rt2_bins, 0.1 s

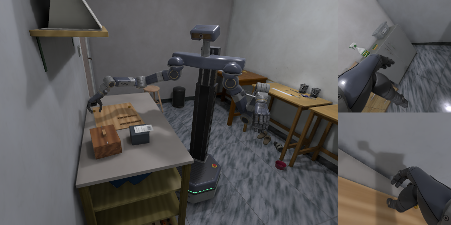R 525 -621 97, 1 -1 -100, 67 -74 1, 38, tips 14 20 124, 24 73 125, 6 73 125, -10 40 66, -21 39 60. L 341 419 172, 20 4 -98, -96 -17 -20, 96, tips 15 12 123, 21 -106 124, 4 -106 125, -13 -107 122, -28 -104 102. Base. Camera 1359 373 680, -81 -39 -44, -45 89 3

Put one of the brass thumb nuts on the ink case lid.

0 115 109 125 128 128 124 155 128 128 128 128 128 128 128 128 128 128 128 128 128 128 128 128 128 128 128 128 128 0 128 128 128 128 128 128 128 128 128 128 128 128 128 128 128 128 128 128
